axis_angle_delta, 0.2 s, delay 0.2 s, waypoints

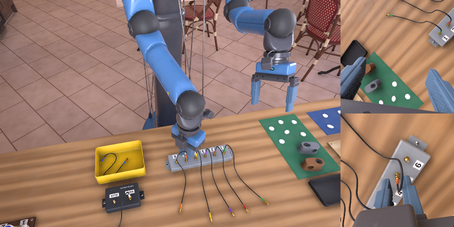R 538 -157 64, 0 0 -100, -85 -52 0, 19. L 566 99 233, 41 -10 -91, -85 -39 -35, 94. Camera 924 -349 688, -66 23 -71, 34 94 -1

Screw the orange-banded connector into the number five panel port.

right position: 0.0 0.0 3.0; rotation: 0.00 0.00 1.00 33.5
left position: 0.0 0.0 0.0; rotation: 0.06 0.96 -0.29 0.8
